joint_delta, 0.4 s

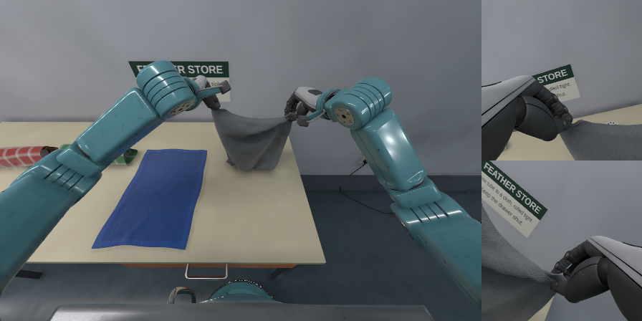R joints 52 31 -31 117 26 -81 38, 577 -157 1085, 37 15 -92, 91 12 39, 0, tips 16 42 123, 25 57 125, 5 56 124. L joints 71 26 -53 114 22 -91 84, 578 75 1119, 39 -34 -85, -91 -30 -30, 0, tips 12 -47 121, 21 -50 124, 5 -56 125. Torso joints 320. Base. Head 0 49. Camera 142 0 1373, 66 0 -75, 0 -100 0

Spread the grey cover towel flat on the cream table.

R567473509505461453526500t503527486i495480491m500492496 L563497512494499502480500t507477488i499514492m500510495 T499
